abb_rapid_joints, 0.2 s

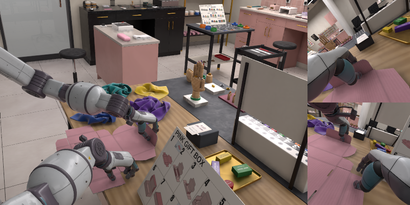R joints 20 55 -47 116 16 -46 68, 531 -208 25, 7 27 -96, 100 -3 7, 35, tips 21 30 153, 30 86 154, 6 86 154. L joints 48 17 -62 84 0 -69 67, 750 -31 39, 18 1 -98, -98 -8 -18, 0, tips 21 -52 150, 29 -69 153, 5 -72 153. Torso joints 565. Base. Camera 223 -1066 794, 42 80 -44, 89 -45 3
T_ROB_R: MoveAbsJ [19.9,55.5,-47.0,116.3,16.1,-46.3,68.4], vmax, fine, tool0;
T_ROB_R: g_MoveTo 35.1;
T_ROB_R: Set_thumb [21.2,30.3,153.0];
T_ROB_R: Set_index [29.8,85.8,154.1];
T_ROB_R: Set_middle [5.9,85.7,154.2];
T_ROB_L: MoveAbsJ [47.6,17.2,-62.5,84.4,-0.2,-69.0,67.1], vmax, fine, tool0;
T_ROB_L: g_MoveTo 0.0;
T_ROB_L: Set_thumb [21.2,-52.3,149.9];
T_ROB_L: Set_index [29.5,-69.2,153.1];
T_ROB_L: Set_middle [5.3,-71.8,153.0];
Set_torso [565.4];
Set_base [0.0,0.0,0.0];

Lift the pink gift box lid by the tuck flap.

T_ROB_R: MoveAbsJ [18.9,55.0,-46.7,115.7,14.0,-45.3,69.1], vmax, fine, tool0;
T_ROB_R: g_MoveTo 41.0;
T_ROB_R: Set_thumb [17.9,24.3,154.0];
T_ROB_L: MoveAbsJ [47.0,17.7,-62.7,86.8,-4.6,-69.7,69.1], vmax, fine, tool0;
T_ROB_L: Set_thumb [25.0,-78.4,137.5];
T_ROB_L: Set_index [29.1,-49.6,144.7];
T_ROB_L: Set_middle [6.1,-61.5,147.7];
Set_torso [564.5];
Set_base [0.1,0.0,0.0];
